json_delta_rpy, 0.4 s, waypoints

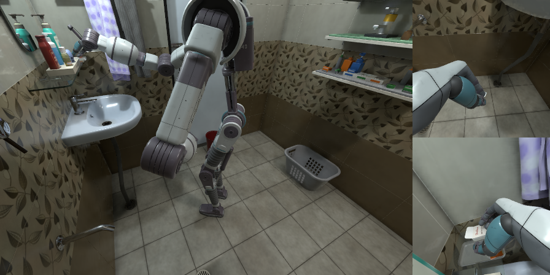R 1012 -60 1197, 78 25 -58, 37 -93 9, 50, tips 21 23 153, 30 93 154, 6 93 155. L 294 167 626, 28 -40 -88, -62 -77 15, 0, tips 18 -45 155, 25 -65 155, 9 -54 84. Base. Camera -145 913 1417, 20 -78 -59, -97 -25 1

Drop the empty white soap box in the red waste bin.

{"right": {"position": {"x": -7.8, "y": -7.6, "z": -3.1}, "rotation": {"roll": 0.2, "pitch": 0.3, "yaw": -0.1}, "grip": 0.43, "thumb": {"thumb_x": 0.1, "thumb_y": -0.3, "thumb_z": 0.0}, "index": {"index_x": 0.0, "index_y": -0.4, "index_z": 0.0}, "middle": {"middle_x": -0.8, "middle_y": 0.8, "middle_z": 0.3}}, "left": {"position": {"x": 0.3, "y": -0.1, "z": 0.0}, "thumb": {"thumb_x": 3.6, "thumb_y": -11.3, "thumb_z": -3.0}, "index": {"index_x": 1.0, "index_y": 8.8, "index_z": -2.4}, "middle": {"middle_x": 0.0, "middle_y": 0.0, "middle_z": 0.1}}}
